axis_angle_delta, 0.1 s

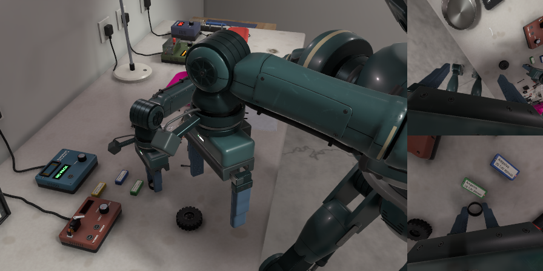R 457 -358 13, -1 0 -100, 0 -100 0, 33. L 481 -8 288, 0 0 -100, 0 -100 0, 110. Camera 691 344 684, -39 -71 -58, -88 48 -1

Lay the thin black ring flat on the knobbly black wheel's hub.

right position: 0.0 0.1 2.1; gripper: 3.0
